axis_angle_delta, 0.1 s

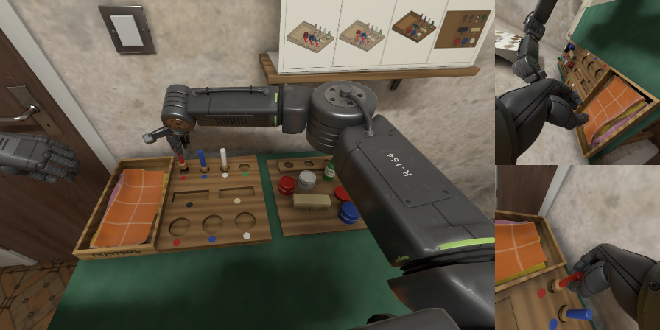R 591 96 917, 0 0 -100, 91 42 0, 9, tips 13 25 104, 18 47 105, 4 46 105, -11 42 102, -23 44 92. L 455 300 1001, 28 -2 -96, 9 100 1, 19, tips 16 -28 105, 18 -60 105, 3 -60 105, -10 -61 102, -23 -62 92. Base. Head -12 46. Camera 133 -14 1299, 68 -14 -72, -20 -98 0

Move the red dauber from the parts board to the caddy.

right position: 0.0 0.1 0.0; gripper: 0.0; thumb: 0.1 0.9 -0.2; index: -0.1 -0.7 -0.2; middle: 0.0 -0.3 -0.1; ring: 0.0 0.0 0.0; little: 0.0 0.0 0.0
left position: 0.0 0.0 0.0; gripper: 1.8; thumb: 0.0 0.0 0.0; index: 0.0 0.0 0.0; middle: 0.0 0.0 0.0; ring: 0.0 0.0 0.0; little: 0.0 0.0 0.0
base: 0.0 0.0 0.0
